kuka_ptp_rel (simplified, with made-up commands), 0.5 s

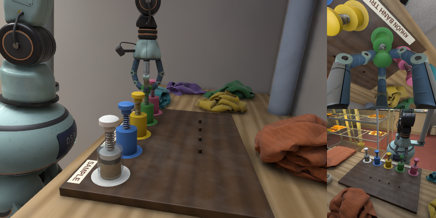R joints -3 2 130 0 41 -87, 332 17 143, 1 0 -100, 0 100 0, 30, tips 0 -21 145, 21 12 144, -20 13 145. Torso joints 294. Base. Camera 368 -687 297, 3 95 -31, 100 -2 4

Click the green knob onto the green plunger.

PTP_REL {A1 -0.02, A2 -2.44, A3 -0.60, A4 0.02, A5 2.93, A6 -0.01}
GRIP(30.4)
SET_thumb({thumb_x 0.0, thumb_y -29.8, thumb_z 16.1})
SET_index({index_x 36.4, index_y 20.9, index_z 23.7})
SET_middle({middle_x -36.5, middle_y 22.2, middle_z 25.6})
